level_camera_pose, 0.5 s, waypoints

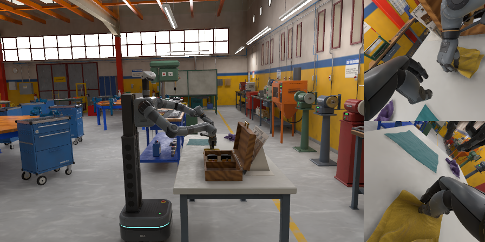R 246 608 2329, 0 100 2, 23 -2 97, 0, tips 16 36 125, 24 53 126, 6 53 125, -13 42 57. L 237 468 2456, 5 100 -3, -83 5 55, 30, tips 17 -24 123, 26 -70 124, 6 -70 125, -13 -40 66. Base. Camera 1429, 0 15 99, 100 3 0
R561652832500600502523498597000t500500500i500500500m500500500r500500500 L559617864505600497417505555030t500500500i500500500m500500500r500500500 B500500500

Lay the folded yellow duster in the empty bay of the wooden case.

R561644830501600502523498597000t504532486i499484493m500486492r500501499
